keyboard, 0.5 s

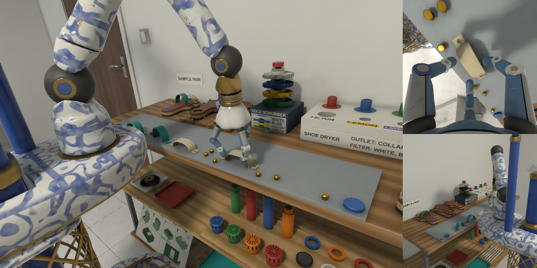R 67 323 596, 6 100 8, 98 -5 -19, 57, tips 0 -37 146, 32 18 146, -31 18 147. Base. Camera 370, -4 40 92, 99 10 0

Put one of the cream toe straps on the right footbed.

> f4 x13 thumb 0 8 0 index -8 -4 0 middle 8 -4 0
